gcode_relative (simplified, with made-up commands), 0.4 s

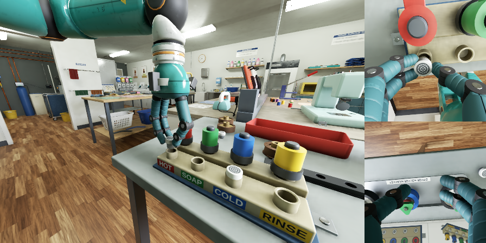R 406 -336 142, 1 0 -100, -15 99 -1, 40, tips 0 -29 146, 12 28 147, -12 28 146. L 324 265 77, 0 -1 -100, 3 -100 1, 16, tips 0 16 146, 12 -18 147, -12 -17 146. Base. Camera 172 68 187, 66 70 -28, 73 -68 0

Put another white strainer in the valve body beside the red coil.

T1 G91 G1 X0.0 Y0.0 Z0.0 A0.0 B0.0 C0.0 S39.9
T2 G91 G1 X0.2 Y0.3 Z-10.2 A0.0 B0.0 C0.0 S1.6
